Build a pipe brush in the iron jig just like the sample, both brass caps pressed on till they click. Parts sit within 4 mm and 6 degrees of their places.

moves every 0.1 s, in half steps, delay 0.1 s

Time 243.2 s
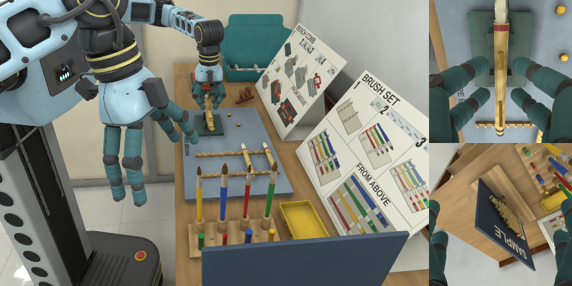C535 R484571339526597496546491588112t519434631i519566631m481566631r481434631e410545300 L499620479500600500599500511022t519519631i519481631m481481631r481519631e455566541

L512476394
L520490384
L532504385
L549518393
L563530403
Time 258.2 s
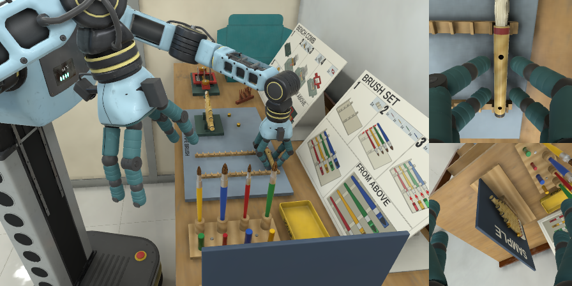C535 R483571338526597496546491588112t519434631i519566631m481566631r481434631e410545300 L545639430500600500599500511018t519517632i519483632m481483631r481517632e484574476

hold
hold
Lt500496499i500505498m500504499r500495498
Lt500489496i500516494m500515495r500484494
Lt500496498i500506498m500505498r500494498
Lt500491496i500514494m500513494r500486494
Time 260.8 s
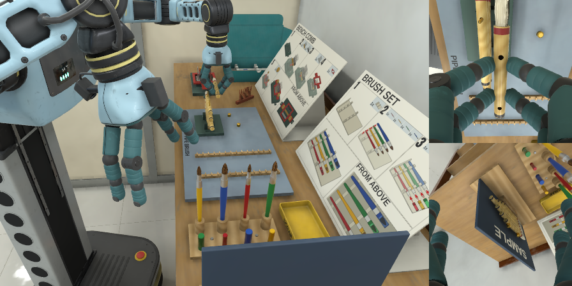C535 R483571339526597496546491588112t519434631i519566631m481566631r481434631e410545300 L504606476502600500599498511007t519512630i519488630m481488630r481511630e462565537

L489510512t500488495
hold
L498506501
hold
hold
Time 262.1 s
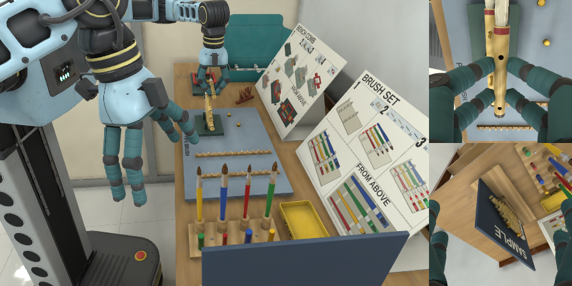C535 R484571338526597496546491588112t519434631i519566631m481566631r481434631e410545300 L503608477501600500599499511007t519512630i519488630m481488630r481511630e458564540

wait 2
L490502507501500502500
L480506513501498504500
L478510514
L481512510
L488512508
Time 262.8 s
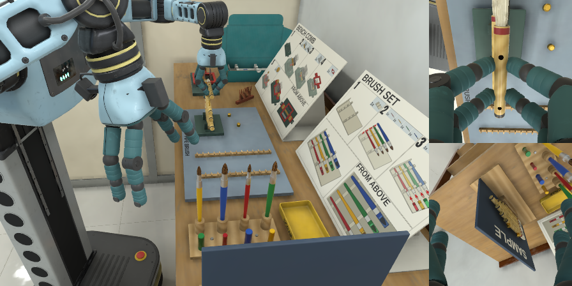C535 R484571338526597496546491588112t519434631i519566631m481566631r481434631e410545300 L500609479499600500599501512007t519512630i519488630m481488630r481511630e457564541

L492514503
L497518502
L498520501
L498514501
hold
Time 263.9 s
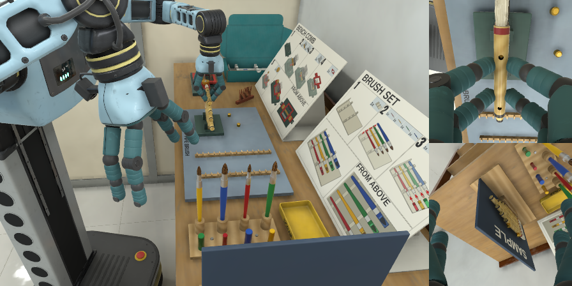C535 R484571338526597496546491588112t519434631i519566631m481566631r481434631e410545300 L499615480498600500599502512007t519512630i519488630m481488630r481511630e455565542

hold
hold
hold
Lt500494498i500510496m500510496r500490496
Lt500501500i500500501m500501500r500501500
Lt500502500i500498500m500498500r500502500
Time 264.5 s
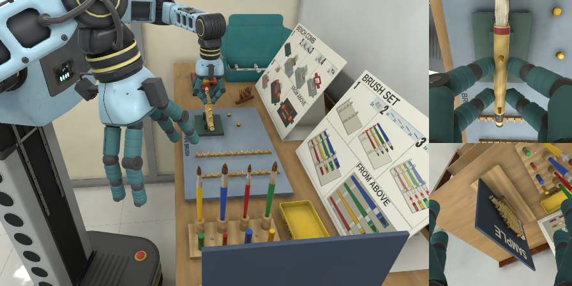C535 R484571338526597496546491588112t519434631i519566631m481566631r481434631e410545300 L499617480499600500599501512008t519512630i519488630m481488630r481512630e455565542

Lt500504500i500496500m500496500r500504500
Lm500496500
hold
Lt500502500i500497500m500498500r500503500
Lt500503501i500497501m500498501r500503501
L497488499i500497501m500498501r500503501
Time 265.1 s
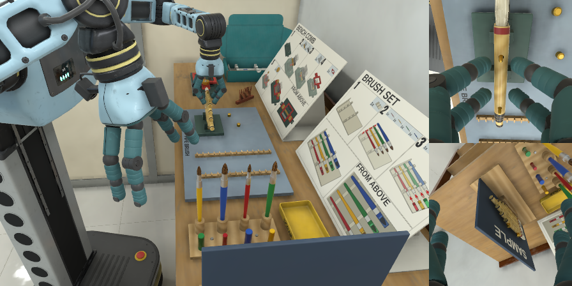C535 R484571338526597496546491588112t519434631i519566631m481566631r481434631e410545300 L499617480499600500599501512018t519517630i519483630m481483630r481517630e455565542

L497470499m500498501
L512452500t500501500i500498500
L538444496m500499500r500501500e530486483
L570458490499500498500e547496466
L601484486501500497500
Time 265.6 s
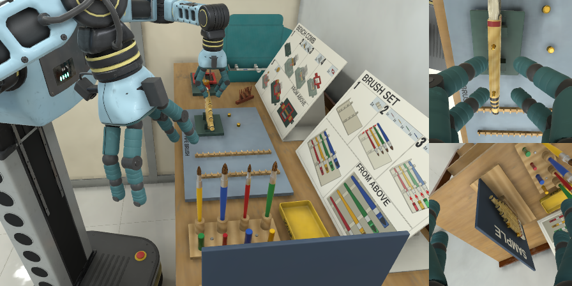C535 R483571339526596496546491588112t519434631i519566631m481566631r481434631e410545300 L503610479499600500599501512023t519520631i519480631m481481631r481519631e457564541

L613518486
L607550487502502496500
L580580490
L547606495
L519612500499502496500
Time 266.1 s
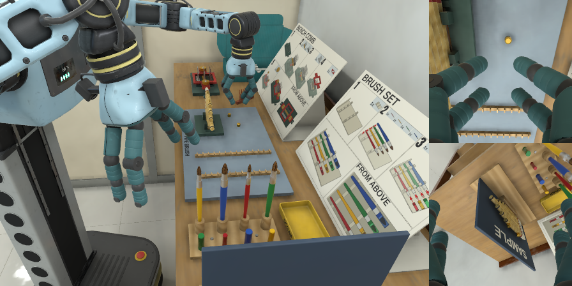C535 R484571338526597496546491588112t519434631i519566631m481566631r481434631e410545300 L524617477499600500599501511024t519520631i519480631m481480631r481520631e468568530

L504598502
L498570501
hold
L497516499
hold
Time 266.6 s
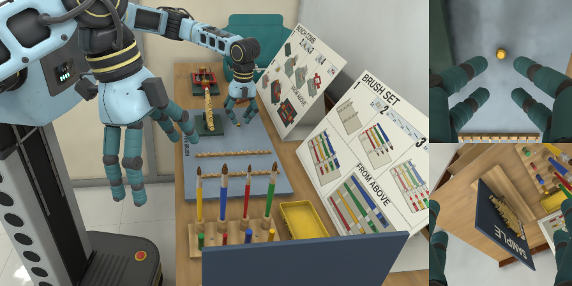C535 R484571338526597496546491588112t519434631i519566631m481566631r481434631e410545300 L525633476500600500599500510024t519520631i519480631m481480631r481520631e468574528

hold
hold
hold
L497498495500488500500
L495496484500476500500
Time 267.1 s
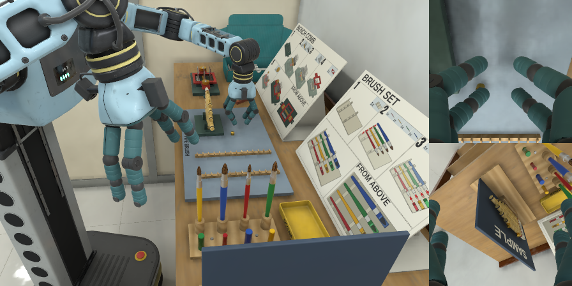C535 R484571338526597496546491588112t519434631i519566631m481566631r481434631e410545300 L525633476501600500599499511024t519520631i519480631m481480631r481520631e468574528

L491494472500456500500
L489494462500440500500
L488496456500430500500
L488502453500428500500e516510473
L490504459500438500500
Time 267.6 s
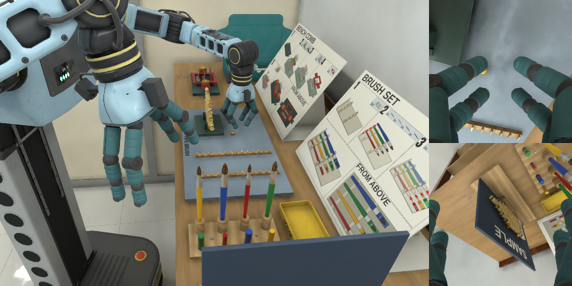C535 R484571338526597496546491588112t519434631i519566631m481566631r481434631e410545300 L523633470501600500589499546024t519520631i519480631m481480631r481520631e470575525

L491504468500452500500
L493502483500470500500
hold
L497500499
hold
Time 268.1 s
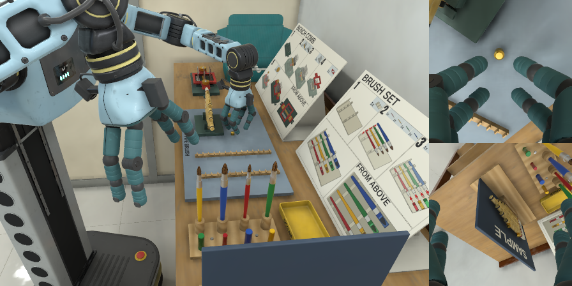C535 R484571338526597496546491588112t519434631i519566631m481566631r481434631e410545300 L522633464500600501573499568024t519520631i519480631m481480631r481520631e471577522

hold
L497514499i500501500m500501500
L497528499t500495498i500509497m500509497r500491497
L497540499t500498500i500502500m500502500r500498500
L497540499t500493498i500511496m500511496r500489496
L498528501t500502501i500498501m500498501r500502501
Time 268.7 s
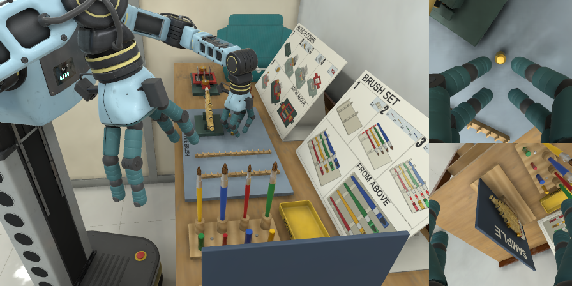C535 R484571338526597496546491588112t519434631i519566631m481566631r481434631e410545300 L522637464500600501573499568016t519517630i519484630m481485630r481515630e471578521

L498514501t500501501
hold
L498504501t500502502m500495502
Lt500503501i500496501r500503501
Li500496501m500495501r500503501
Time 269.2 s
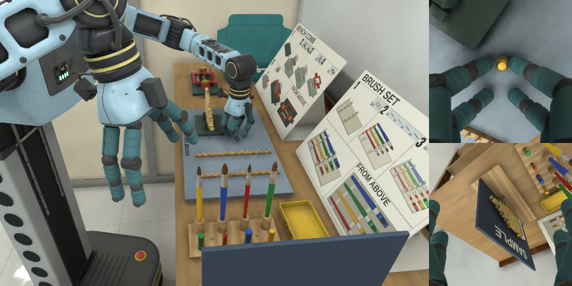C535 R483571338526597496546491588112t519434631i519566631m481566631r481434631e410545300 L522640464501600501573499568016t519516631i519484630m481485630r481516631e471579521

Lt500496501i500503501m500502501r500497501
Lm500503501
Lt500495500r500496500
Lt500493499i500505500m500505500r500494500
Li500505500m500505500
Lt500499500i500501500m500505500r500495500
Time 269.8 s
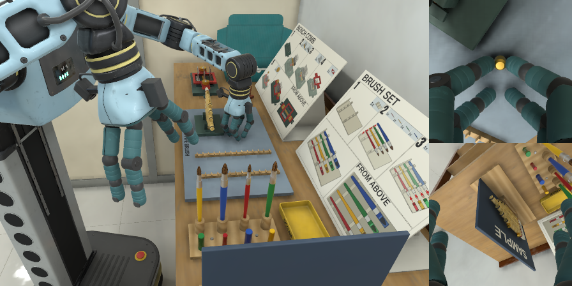C535 R483571338526597496546491588112t519434631i519566631m481566631r481434631e410545300 L522640464501600501573499568009t519512631i519487631m481488631r481511631e471579520

Li500500499m500505500r500495500
Lm500505500r500495500
Lt500496498i500506498m500503498r500497498
Lt500493497i500512496m500506496r500494496
L498502501m500505497
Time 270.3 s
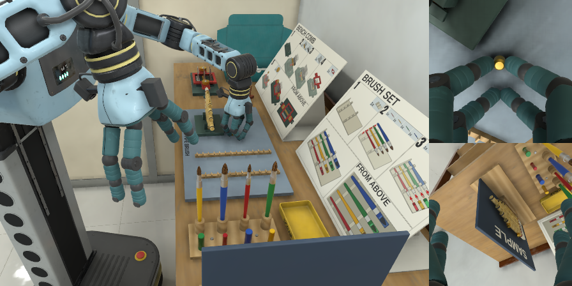C535 R483571338526597496546491588112t519434631i519566631m481566631r481434631e410545300 L522640464501600501573499568008t519511631i519487631m481493631r481507631e471579521

L499494503i500510497m500506497r500494497
L499486503
L499476503
L497462502500504500500
L496446501500510500500
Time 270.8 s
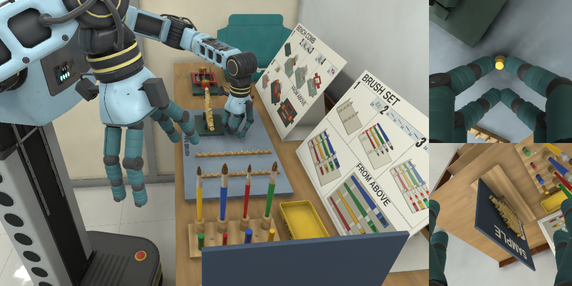C535 R484571338526597496546491588112t519434631i519566631m481566631r481434631e410545300 L522638464500600501573499568007t519511631i519487631m481494630r481506630e471579521

L497424499500518500500
L496402501500526500500
L483392504500536500500
L457396507500546500500
L429408513500556500500
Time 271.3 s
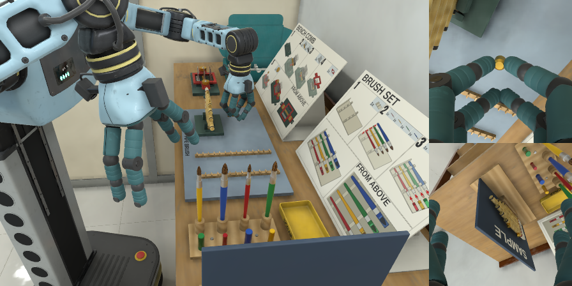C535 R484571338526597496546491588112t519434631i519566631m481566631r481434631e410545300 L521620464501600500584499555007t519511631i519487631m481494630r481506630e472573523

L407420516501562502500
L403434516499562503500
L412448515499554503500
L436468511499540503500e478480529
L461488506
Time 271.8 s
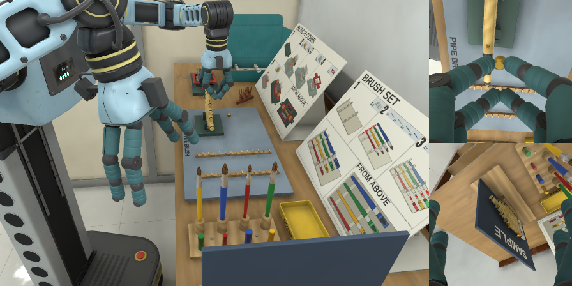C535 R483571338526597496546491588112t519434631i519566631m481566631r481434631e410545300 L504605467501600500599499517007t519511631i519487631m481494630r481506630e467567531

L483502504
L494508502
L498506501501500502500
L498504501
hold
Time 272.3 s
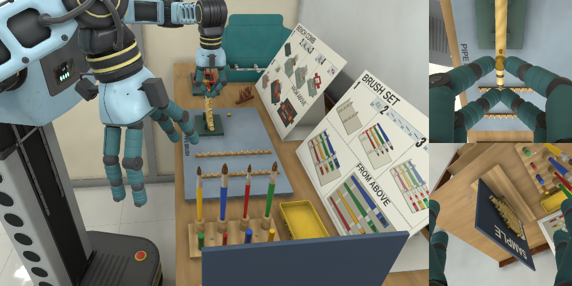C535 R484571338526597496546491588112t519434631i519566631m481566631r481434631e410545300 L501605467500600500599500510007t519511631i519487631m481494630r481506630e465566534

hold
hold
L497514499t500495499
L497524499
L497528499
L498524501
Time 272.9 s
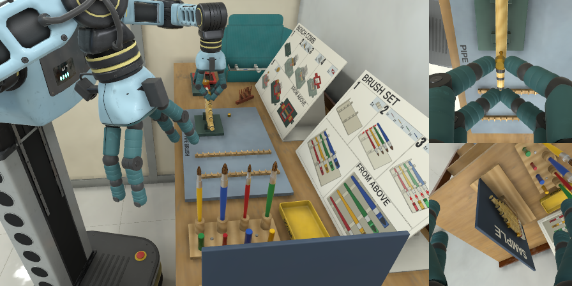C535 R484571338526597496546491588112t519434631i519566631m481566631r481434631e410545300 L501608467500600500599500511007t519511631i519488631m481494630r481506630e465567533

L498522501
L498518501
L498512501
hold
hold
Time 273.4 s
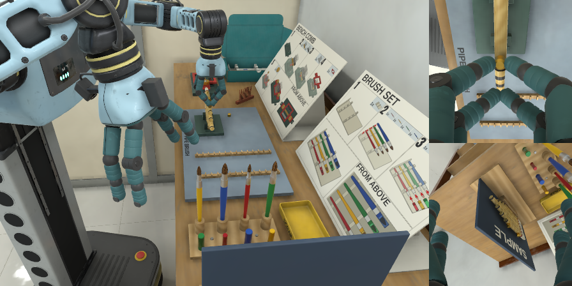C535 R484571338526597496546491588112t519434631i519566631m481566631r481434631e410545300 L501612467500600500599500511007t519511632i519488631m481494630r481506630e464568534

hold
Lt500496498i500507497m500504498r500496498
Lt500499499i500503499m500501499r500499499
Lt500501500i500499500m500499500r500501500
Lt500503500i500497500m500497500r500503500
Lt500505500i500495500m500495500r500505500
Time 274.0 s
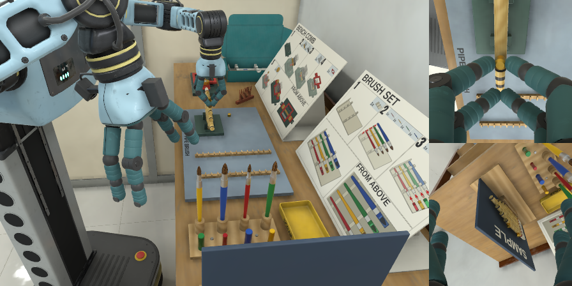C535 R484571338526597496546491588112t519434631i519566631m481566631r481434631e410545300 L501612467500600500599500511009t519512631i519487631m481493630r481507630e464568534

Lt500509500i500491500m500489501r500511501
Lt500506500i500495500m500490501
Lm500492501r500507501
Lr500504500
Lr500502500
